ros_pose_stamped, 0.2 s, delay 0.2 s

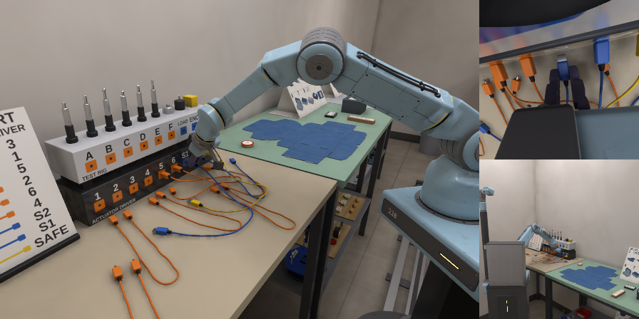R 681 -366 916, 34 -36 -87, -72 -69 0, 15. Base. Camera 733 525 1325, -20 -89 -41, -98 22 1
pose: {position: {x: 0.6812, y: -0.3661, z: 0.9156}, orientation: {x: 0.888, y: -0.380, z: 0.237, w: 0.101}}
gripper: {position: 0.0146}
base: {forward: 0.0000, left: 0.0000, turn_left: 0.000}

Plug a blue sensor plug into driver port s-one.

pose: {position: {x: 0.6917, y: -0.3764, z: 0.9158}, orientation: {x: 0.890, y: -0.381, z: 0.230, w: 0.099}}
gripper: {position: 0.0000}
base: {forward: 0.0000, left: 0.0001, turn_left: 0.000}
